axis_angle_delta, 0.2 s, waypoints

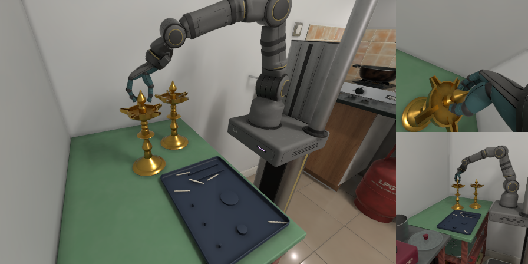R 548 -96 278, -1 1 -100, 86 -51 -1, 35, tips 13 16 105, 18 63 106, 4 63 105. Base. Camera 664 483 467, -44 -76 -48, -88 48 4

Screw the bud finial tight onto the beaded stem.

position: 0.1 -0.1 0.2; rotation: 0.00 -0.02 1.00 28.2; gripper: 3.5; thumb: 0.0 0.0 0.0; index: -0.1 0.0 0.0; middle: 0.0 0.0 0.0
base: 0.0 0.0 0.0
